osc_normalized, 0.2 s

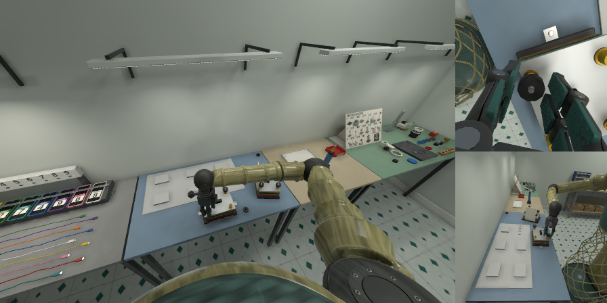R 551 -66 110, 0 1 -100, 81 -59 -1, 39. Base. Camera 131 -28 830, 73 -25 -64, -32 -95 0

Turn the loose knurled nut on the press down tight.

[-0.001, 0.002, 0.001, 0.000, -0.003, 0.620, 0.31, 0.000, 0.000, 0.000]
